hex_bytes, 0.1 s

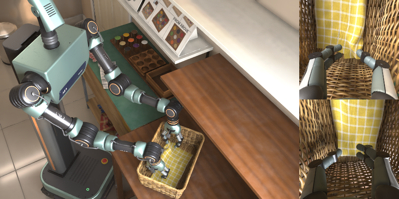R 82 1421 745, 16 98 9, 91 -12 -39, 35, tips 0 -27 145, 12 26 147, -12 26 147. L 158 1422 921, 3 98 -20, -91 11 39, 35, tips 0 27 146, 12 -25 147, -12 -26 147. Base. Camera 1484, 2 76 65, 100 -3 0

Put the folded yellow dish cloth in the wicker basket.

81583678D78E8247F8B788008008008008008008008008008157CD78A86F842814B6E800800800800800800800800800800800800
